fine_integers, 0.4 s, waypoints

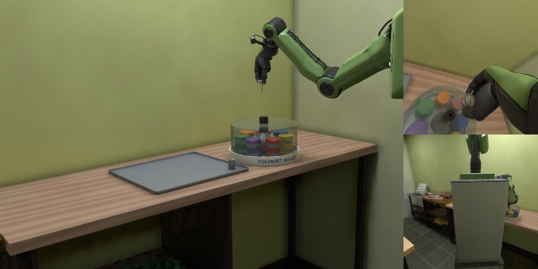R 559 -476 313, 1 -2 -100, 45 -89 2, 28, tips 15 25 124, 24 68 125, 6 68 125, -10 42 56. Base. Camera 235 1378 496, 29 -93 -21, -96 -29 -3
55949,-47590,31344,30378,7277,28,2819,1523,2468,12415,2357,6783,12526,607,6791,12521,-1036,4232,5602,0,0,0

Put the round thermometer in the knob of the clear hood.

55549,-48338,23744,30780,5919,-10,1345,1643,3791,12070,2253,6025,12340,598,6128,12317,-1033,4195,5674,0,0,2
